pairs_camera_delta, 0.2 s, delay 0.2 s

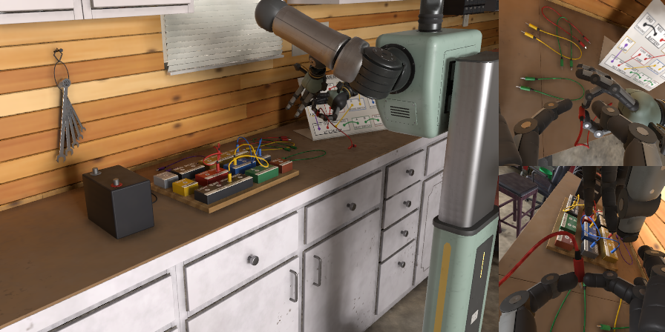R 263 -200 1946, -74 58 -35, -67 -66 34, 6, tips 0 -14 129, 23 78 145, 0 9 129, -23 78 145. L 235 -259 1903, -3 48 88, 73 -59 34, 24, tips 0 22 145, 23 -103 129, 0 -20 147, -23 -103 129. Base. Camera 658, -2 -94 -33

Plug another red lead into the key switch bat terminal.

R: grip=-6 thumb thumb_x=+0 thumb_y=+8 thumb_z=-4 middle middle_x=+0 middle_y=-15 middle_z=-12 ring ring_x=+0 ring_y=+0 ring_z=+0 | L: position x=+0 y=+0 z=+0 grip=-1 thumb thumb_x=+0 thumb_y=+0 thumb_z=+0 index index_x=+0 index_y=-1 index_z=+0 middle middle_x=+0 middle_y=+0 middle_z=-1 ring ring_x=+0 ring_y=+0 ring_z=+0 | base forward=+0 left=+0 turn_left=+0.0
